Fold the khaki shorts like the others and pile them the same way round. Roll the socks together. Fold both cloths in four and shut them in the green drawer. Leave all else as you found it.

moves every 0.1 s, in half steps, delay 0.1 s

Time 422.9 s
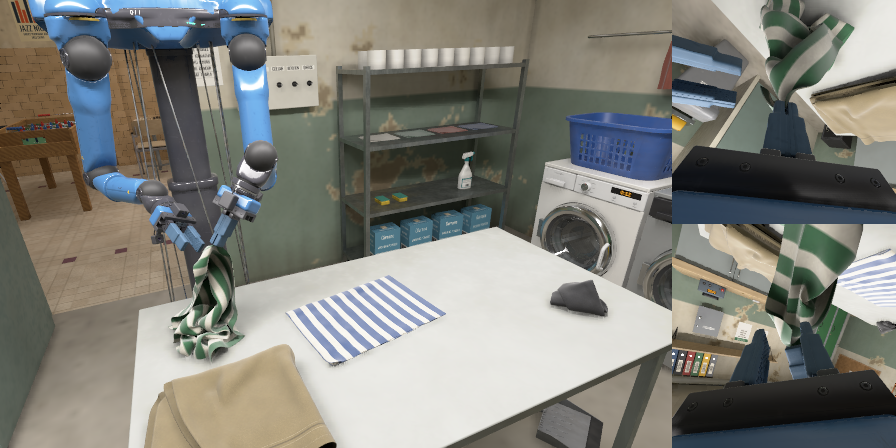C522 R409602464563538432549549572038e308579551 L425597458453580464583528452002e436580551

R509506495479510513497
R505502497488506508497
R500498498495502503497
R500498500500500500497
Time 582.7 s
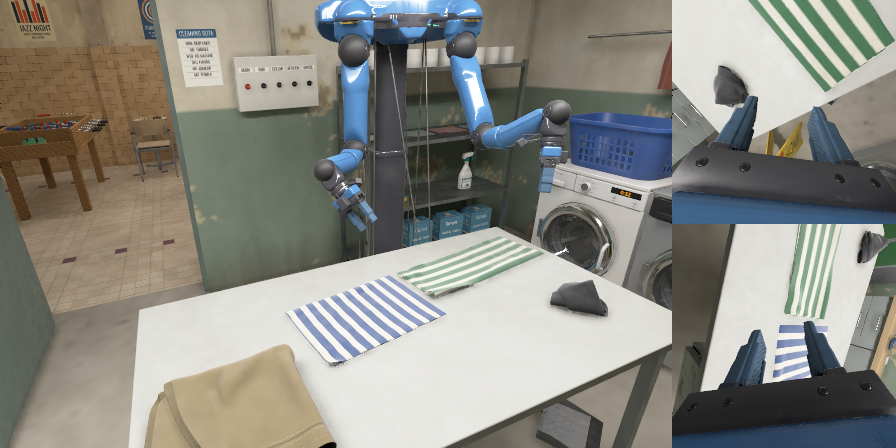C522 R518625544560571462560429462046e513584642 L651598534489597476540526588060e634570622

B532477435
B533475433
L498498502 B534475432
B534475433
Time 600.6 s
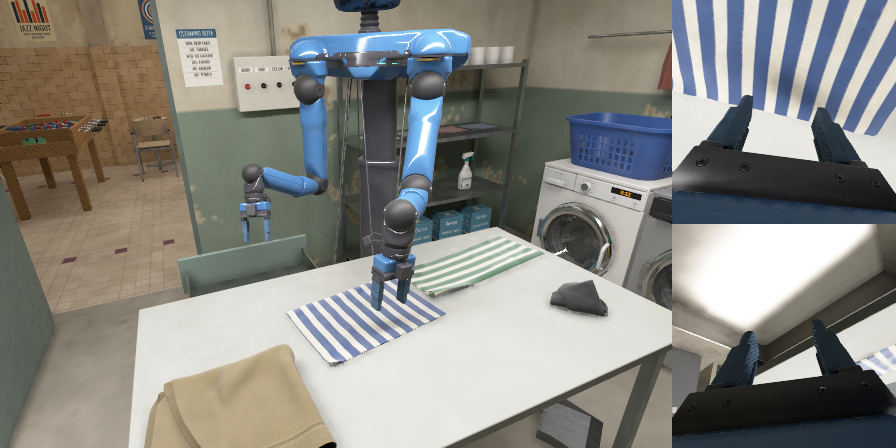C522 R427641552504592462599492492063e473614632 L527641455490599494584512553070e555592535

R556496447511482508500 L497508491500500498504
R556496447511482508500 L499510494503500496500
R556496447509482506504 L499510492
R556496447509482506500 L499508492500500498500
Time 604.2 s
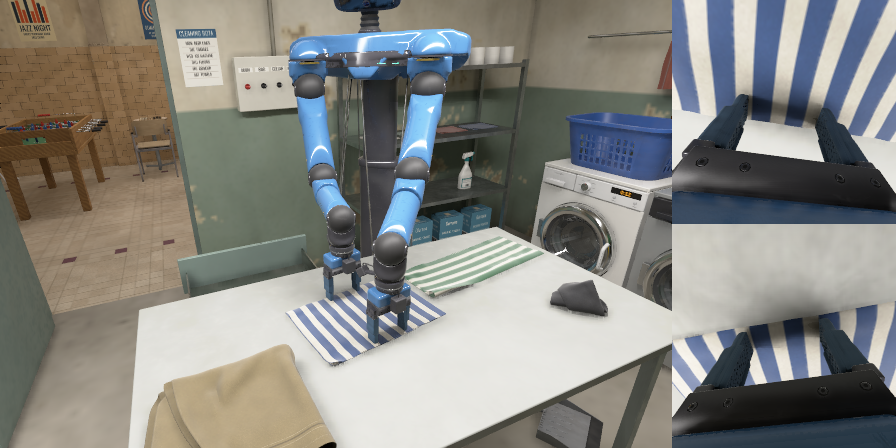C522 R499656492500600500585500553078e483591571 L526656448500600500585500552080e550575521

R500506500 L500504500
R500504500
hold
L500504500
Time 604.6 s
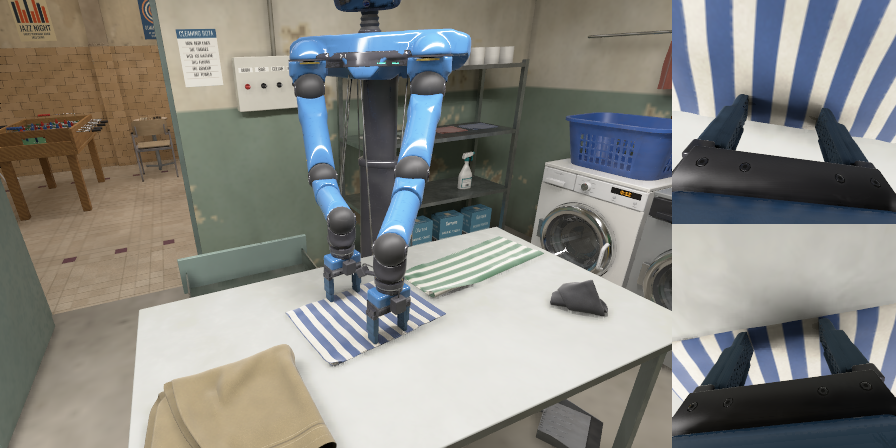C522 R499657493500600500585500553078e483591571 L526657448500600500585500552080e549575520

R500502500500500500494 L500504500500500500497
hold
hold
hold
R500502500500500500493 L500504502500500500494
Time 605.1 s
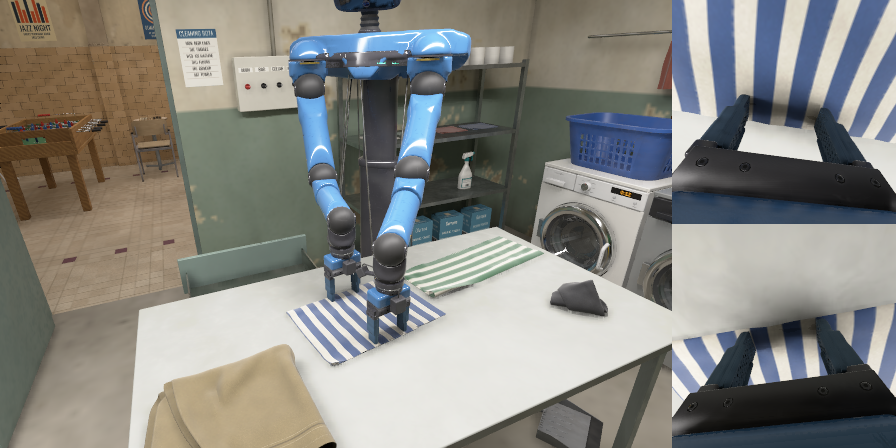C522 R499657493500600500585500553072e483591571 L526657447500600500585500552077e549575520

hold
hold
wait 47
R500502500500500500492 L500504502502500500490
L500504502502500500490
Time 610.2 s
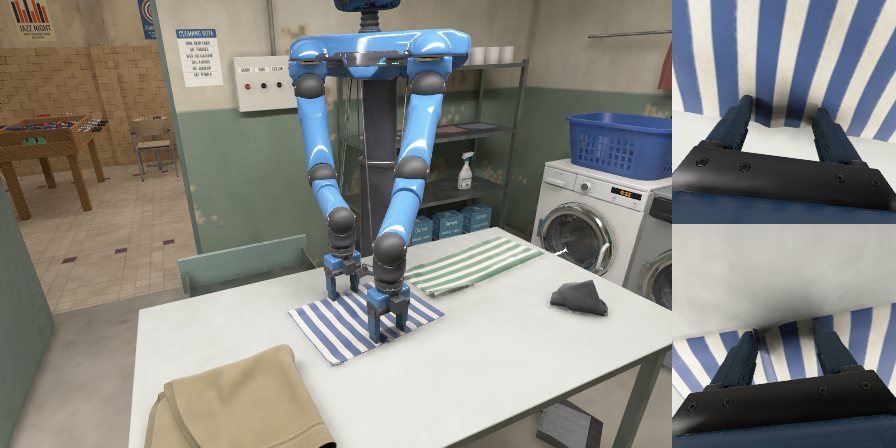C522 R499657493500600500585500553066e483591571 L526657447500600499585500552071e549575521

hold
hold
R498502500502500500492 L502504500500500500493
hold
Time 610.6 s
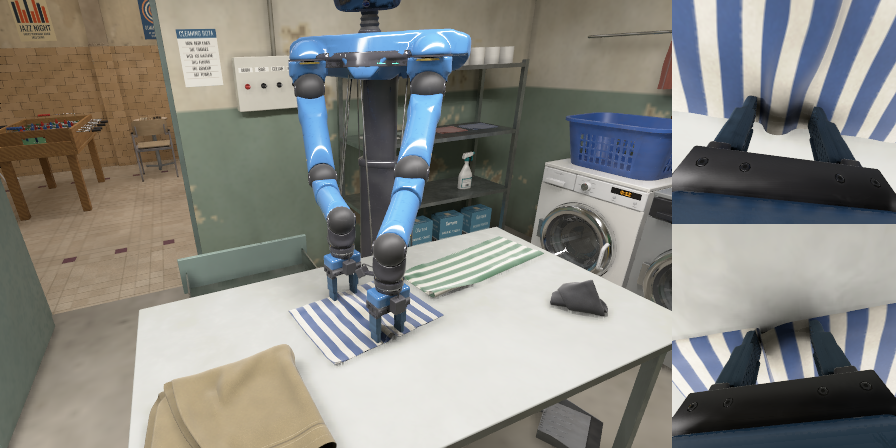C522 R499657493500600500585500553058e483591571 L526657448500600500585500552062e549574520

hold
R500502500
R500502500500500500492 L500504502500500500492
hold
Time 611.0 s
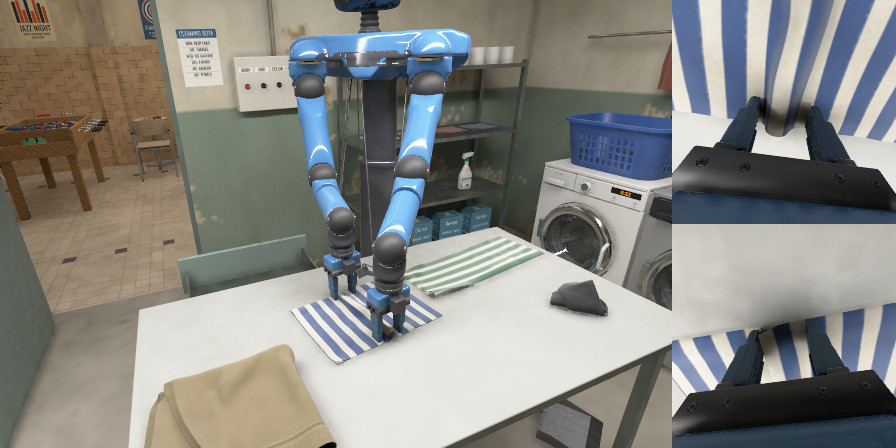C522 R499657493500600500585500553044e483591570 L526657447500600500585500552048e549575520

hold
hold
R500502500500500500491 L502504502502500500492
hold
hold
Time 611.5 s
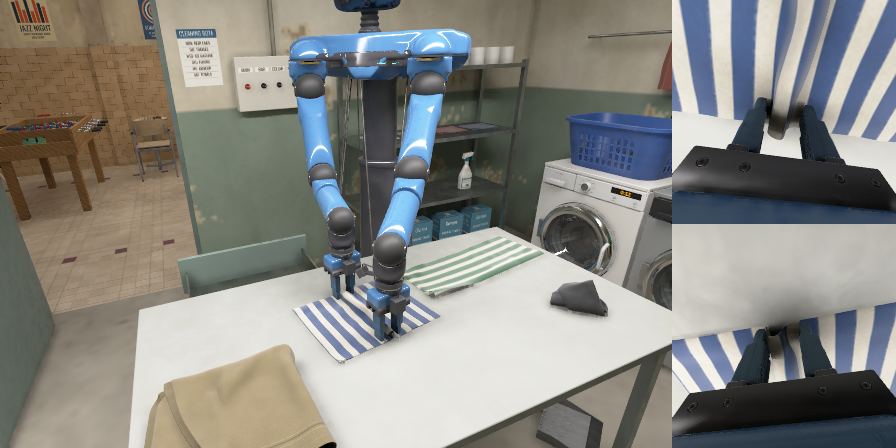C522 R499657493500600500585500553033e483591571 L526657448500600500585500552039e549575520

hold
R500502500500500500492 L500504500500500500490
hold
hold
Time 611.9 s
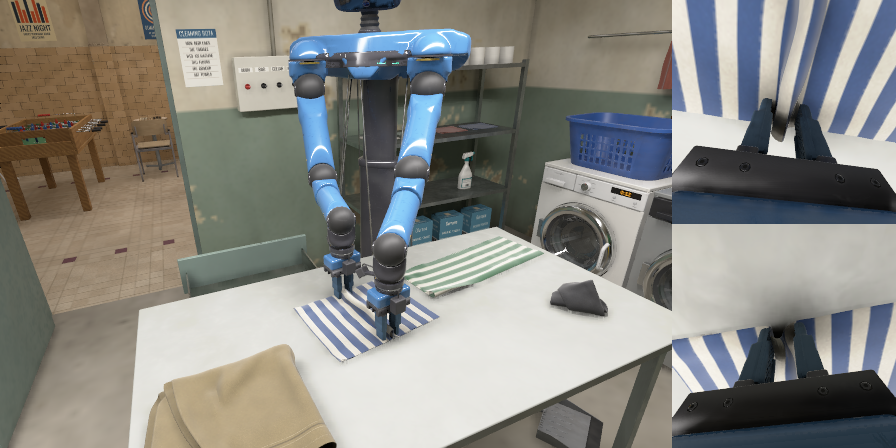C522 R499657493500600500585500553025e483591571 L526657447500600500585500552029e549575520

hold
R500502500500500500492 L502504502500500500490
L502504502500500500490
hold
hold
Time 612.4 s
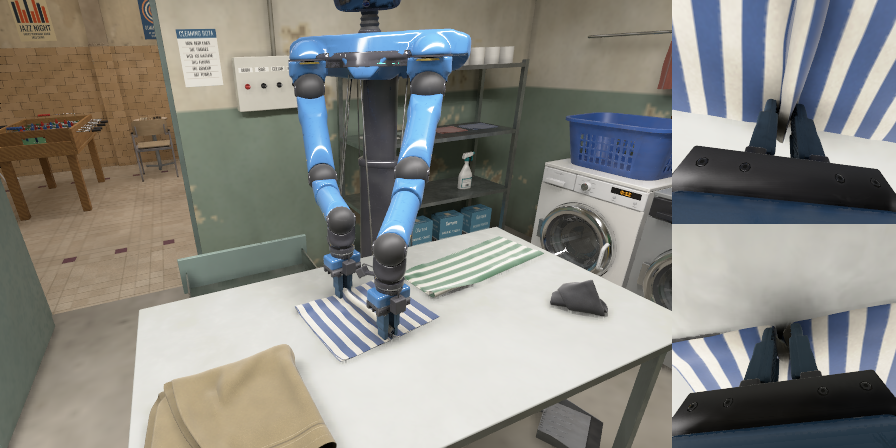C522 R499657493500600500585500553018e483591571 L526657448500600499585500552020e549575521

R500502500500500500492 L500504500502500500492
hold
L502504502500500500500
L502504502
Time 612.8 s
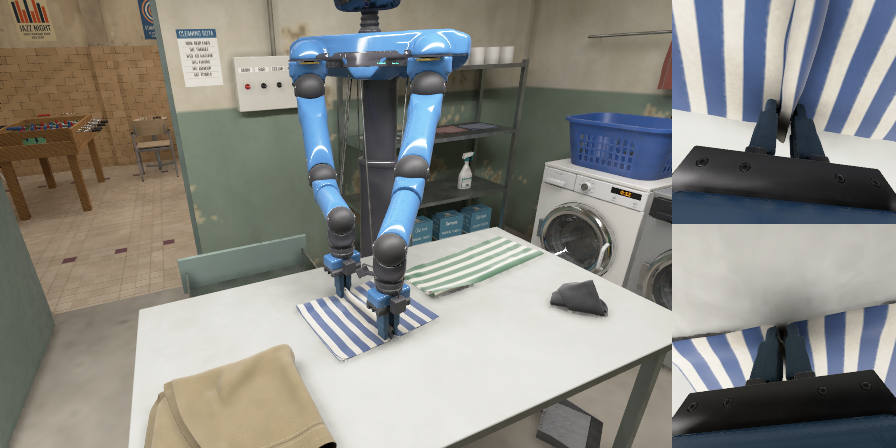C522 R499657493500600500585500553010e483591571 L526657447500600500585500552016e549574520

hold
hold
R500502500502500500496 L500504502500500500495
hold
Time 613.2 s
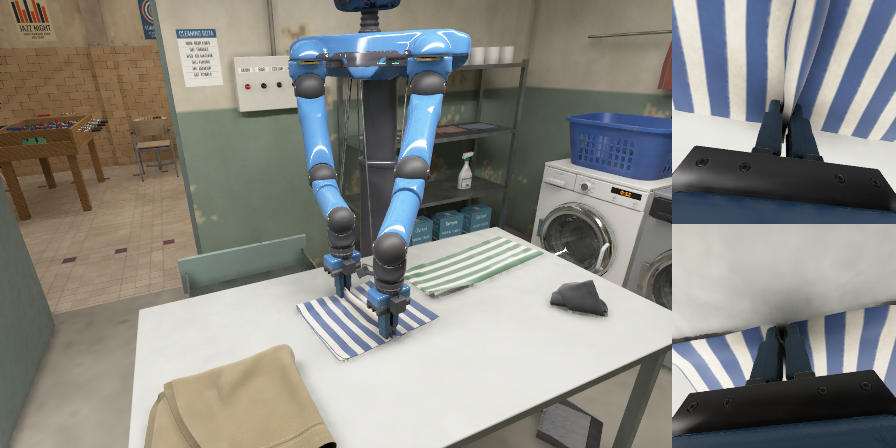C522 R499657493500600500585500553010e483591571 L526657447500600500585500552012e549575521

R500502498500500500496
hold
R500502500
hold
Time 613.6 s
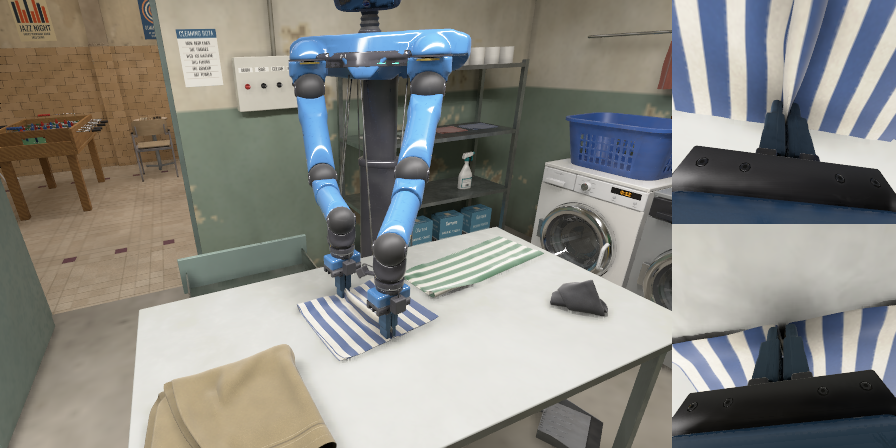C522 R499657492500600500585500553006e483591571 L526657448500600499585501552007e550575521

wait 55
R500494500500500502500 L500496500
R500486500 L500488500500500502500
R500480500499500504500 L500482500499500504500
R500476502497500504500 L502476502
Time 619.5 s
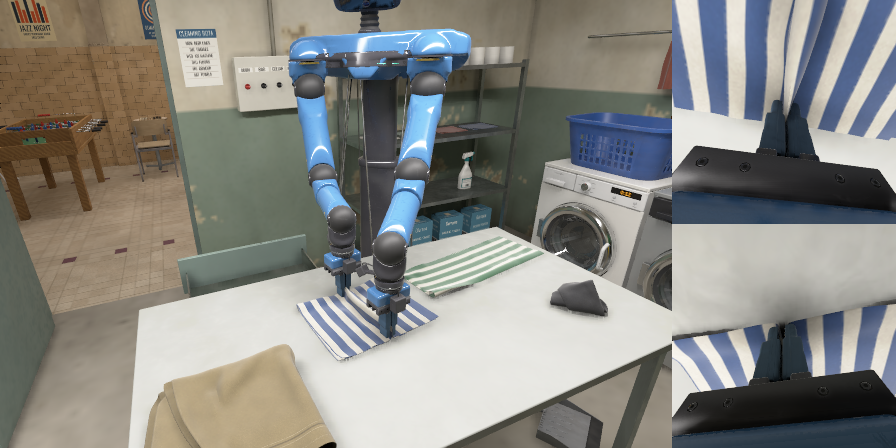C522 R499655492500600500585501553006e483592571 L526655447499600499585501552007e550577522

R500472500 L502470502498500502500
R500470500500500502500 L500470502497500504500
R500468500499500504500 L500470500
R500468500497500504500 L502470500500500502500
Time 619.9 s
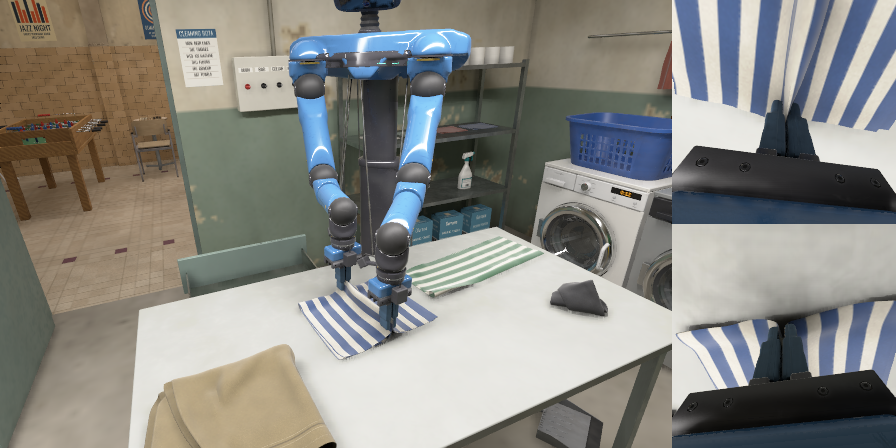C522 R499650493497600498585503553006e484592572 L526649448497600498585504552007e551581525

R500470500 L500470500497500504500
R500472500499500504500 L500472500
R500474500499500504500 L500474502500500502500
R500476500498502502500 L500478502500500502500
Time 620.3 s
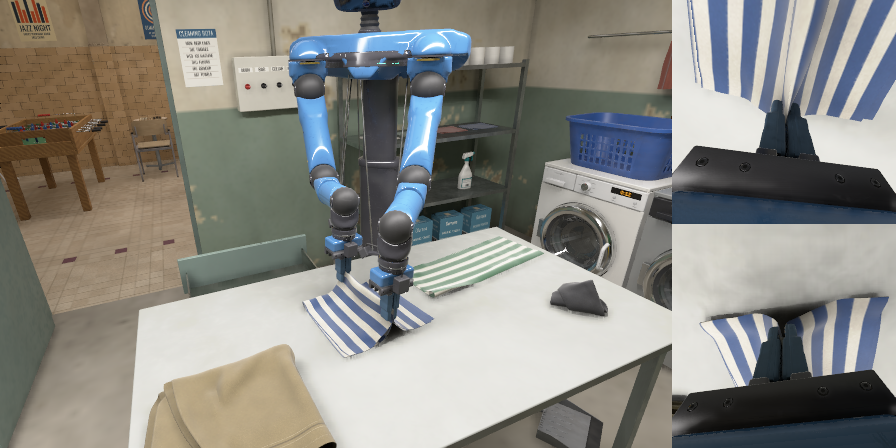C522 R499643493495600497585506553006e485592572 L526643448495600496585506552007e552583526

R500482502498500502500 L500482500497500504500
R500486500499500504500 L500486500
R500492500 L500492500
hold
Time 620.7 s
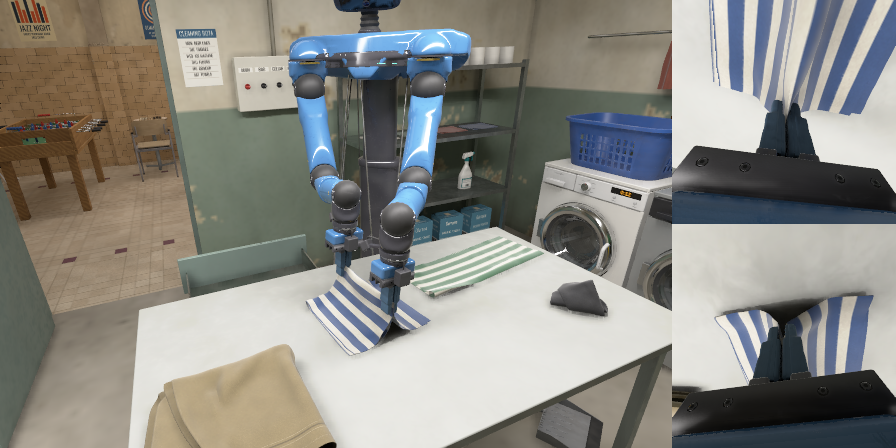C522 R499639493493600496585508553006e485592572 L526639448493600495585509552007e553584527

hold
hold
R500484500495500505500 L500482500497500506500
R500466500492500509500 L500466500494500511500
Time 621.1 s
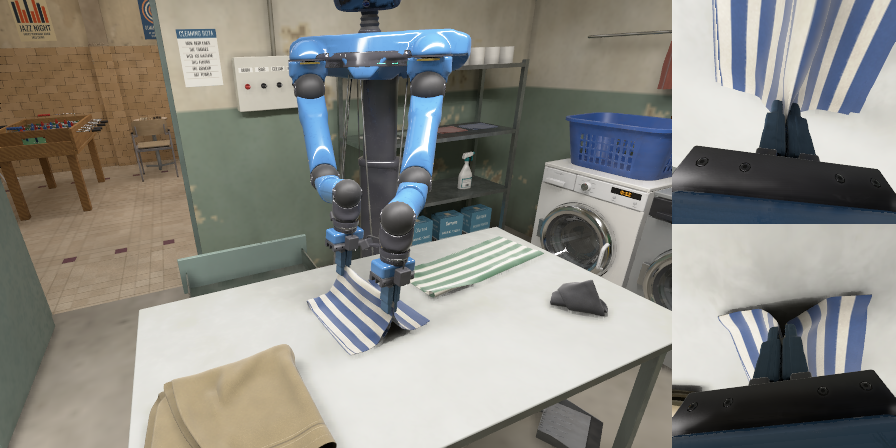C522 R499638492492600496585509552006e485592572 L526638448492600495585509552007e553584527

R502454502494500511500 L502456502494500511500
R502450502494500513500 L502450502494500511500
R500450500492500511500 L500450500492500513500
R498454500494498511500 L498456500492500511500
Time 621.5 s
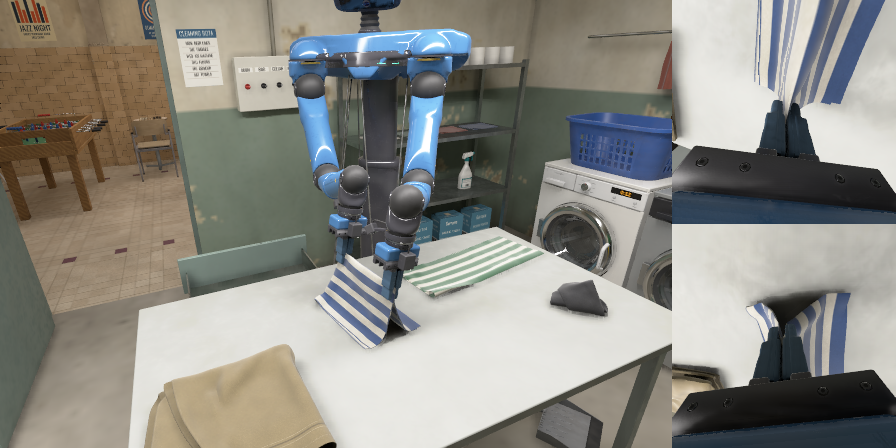C522 R499628493483598490583520552006e487592573 L526628448483598490584520551007e555587529

R490462498494496511500 L494462501494496509500
R480466498494494509500 L487464502494492509500
R468468498494492509500 L481468505494492509500
R460470495492490509500 L473470505494492509500
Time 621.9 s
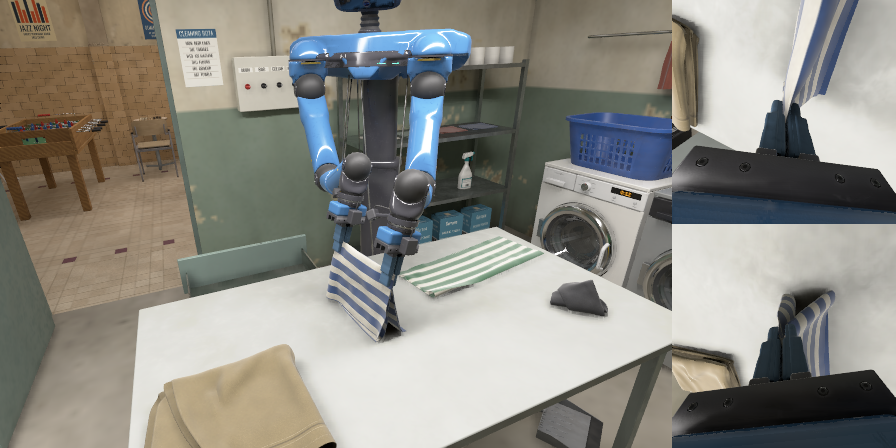C522 R496619492477596484580528554006e489592573 L524619448477596484580529553007e557589531

R454476494494492509500 L471476505494492509500
R450480493494492509500 L468480507494492509500
R455488492494490509500 L471488505495490507500
R457494492495490505500 L473492505495490505500
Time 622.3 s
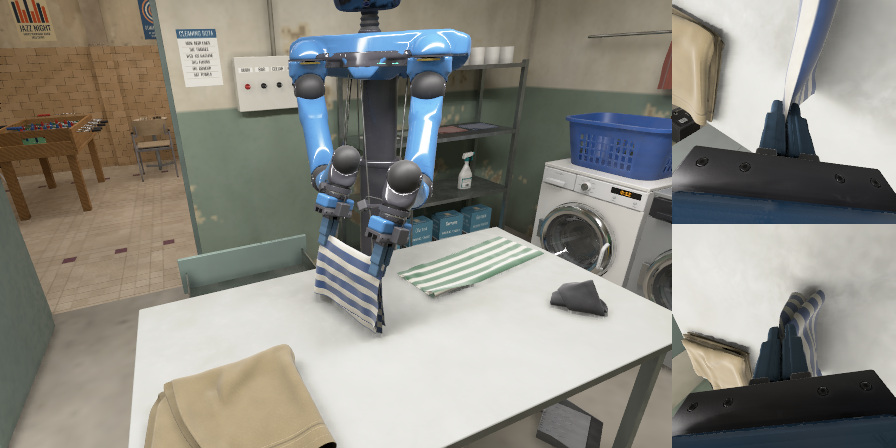C522 R486614491472593478573536557006e486593574 L518614449471593478574536557007e555590533

R457496490497490504500 L471496505497490506500
R455496490497490504500 L469496505497490504500
R451496489495490503500 L467498504498490502500
R449496489495490503500 L464498506496488501500
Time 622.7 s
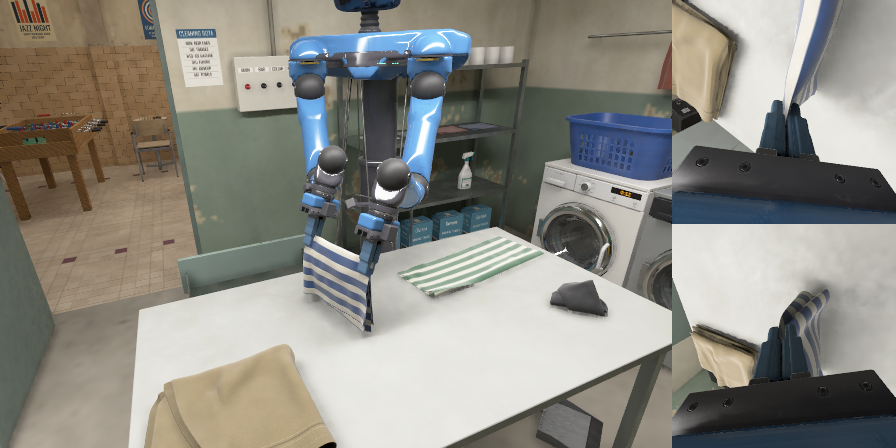C522 R476614488471592473568540562006e482595575 L511614450471592473568540561007e553591535

R450498487497490504500 L464496506495488503500
R448498487497490504500 L462496505497490504500
R448496487498490502500 L463496504497490504500
R450496487498490502500 L463496504498490502500
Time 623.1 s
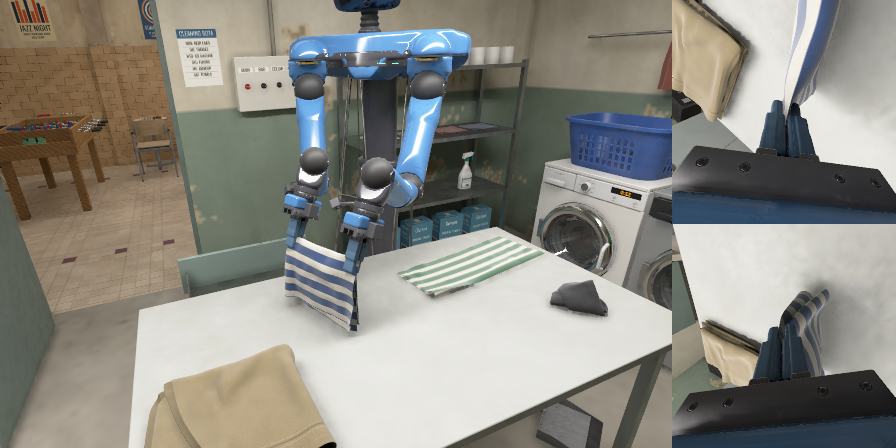C522 R464613485471591469562542566006e476596575 L503613451471590469562543566007e549592537

R450496487495488503500 L464498506498490502500
R450498487495488503500 L464498506495490503500
R451498489497490504500 L464498506495490503500
R455496488497490504500 L467496504497488504500
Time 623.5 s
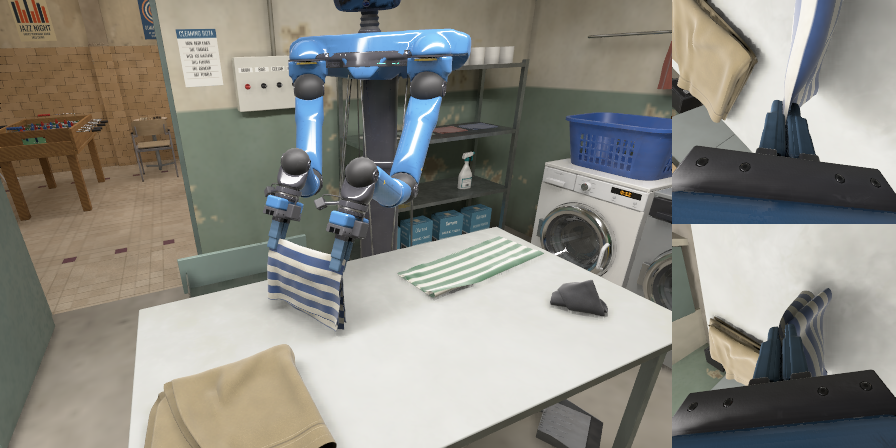C522 R452613482472589464555545570006e471596575 L495613452472589464556545570007e545592538

R459498489498490502500 L471498503498488502500
R461498489496490501500 L473498501498490502500
R465498492495490503500 L475498504497490504500
R471498493497490504500 L479498502495490503500
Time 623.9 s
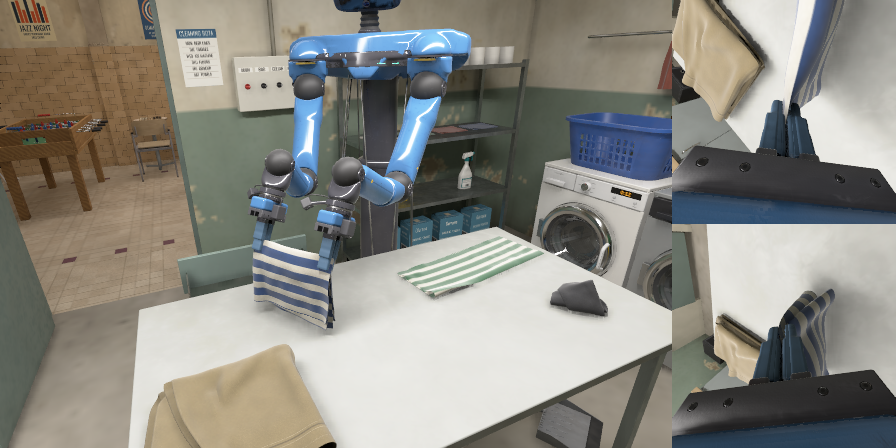C522 R443612480474588460548548573006e466595575 L488612453474588460549547573007e541591539

R477498494498490502500 L483498503495490503500
R481496495496490501500 L487498502498490502500
R490498498498494502500 L494498501
R498498500
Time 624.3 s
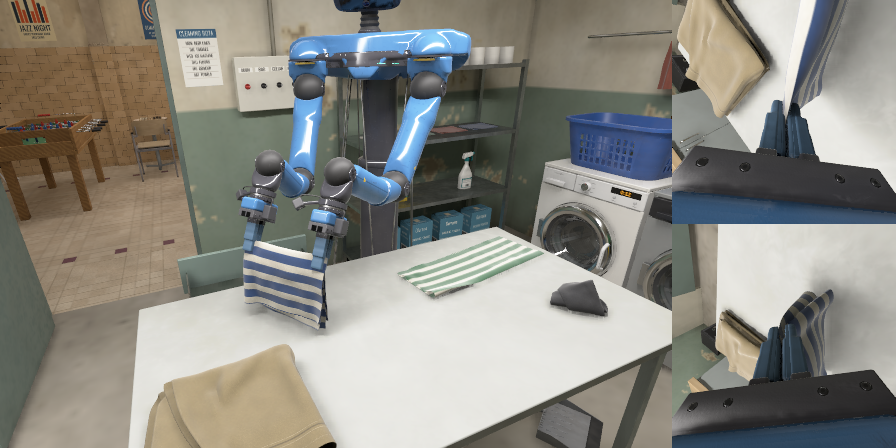C522 R438612479476587456542550576006e463596575 L484612453476587456543550575007e539591541

hold
hold
hold
hold
B500500499
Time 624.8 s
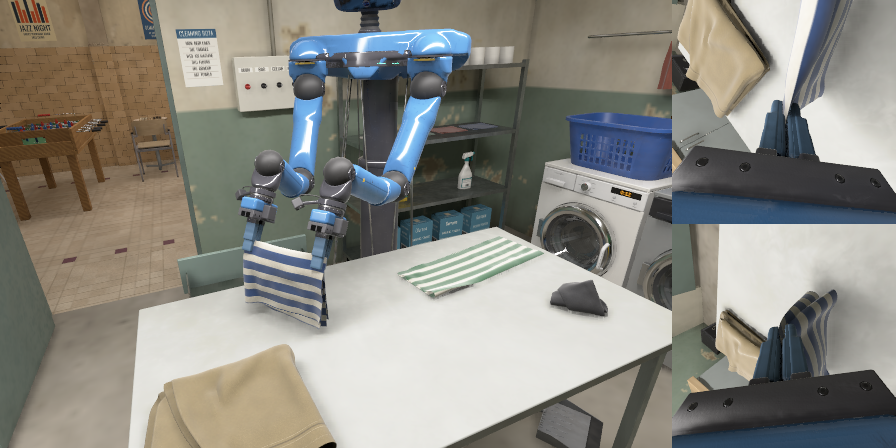C522 R438612478476587456542550576006e463596575 L484612453476587456543550575007e539591541

B500500493
B500500483
B500500470
B500500458
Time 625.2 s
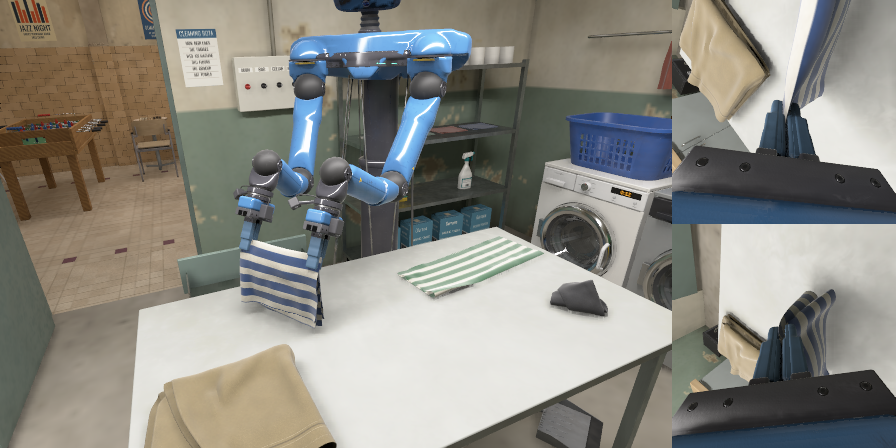C522 R435612481474587457544550575006e462596577 L480612454474587457544550574007e537591541

B500500449
R498500502 B500500440
B500500433
B500500429
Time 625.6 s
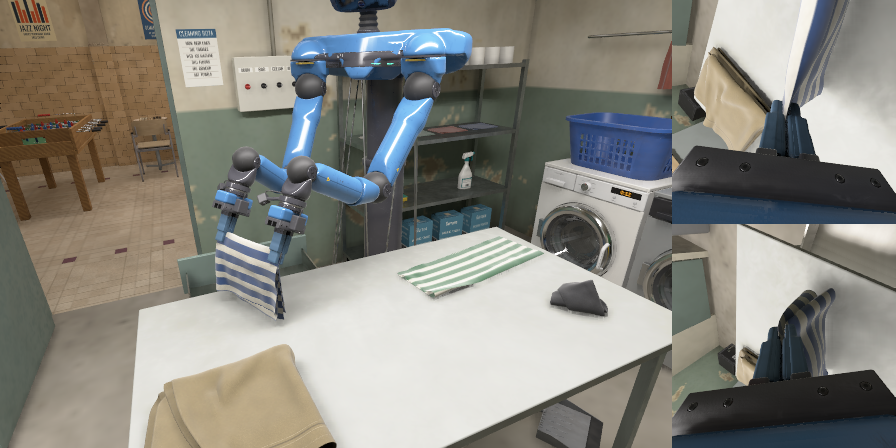C522 R412612497468587462555550567006e455596588 L453612464468587462555550567007e523591540

B500500427
B500500426
B500500428
B500500433
